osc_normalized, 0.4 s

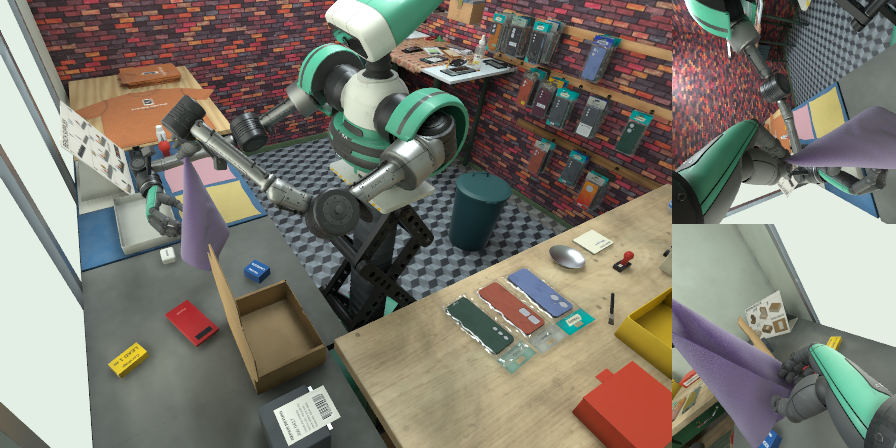R 522 -128 214, -64 67 -37, 73 69 0, 27, tips 15 26 125, 21 68 126, 4 68 125, -13 69 121, -27 71 109. L 486 -115 407, 43 -56 -71, 83 56 6, 0, tips 13 -41 125, 21 -50 125, 4 -50 125, -12 -47 122, -28 -49 109. Base. Camera 625 765 869, -42 -65 -63, -85 53 2

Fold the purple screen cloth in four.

[-0.037, 0.003, 0.001, 0.000, 0.000, 0.088, 0.43, 0.000, 0.000, 0.000, 0.000, 0.000, 0.000, 0.000, 0.000, 0.000, 0.000, 0.000, 0.000, 0.000, 0.000, 0.000, 0.000, 0.000, 0.000, 0.000, 0.000, 0.000, 1.00, 0.000, 0.000, 0.000, 0.000, 0.000, 0.000, 0.000, 0.000, 0.000, 0.000, 0.000, 0.000, 0.000, 0.000, 0.000, 0.000, 0.000, 0.000]
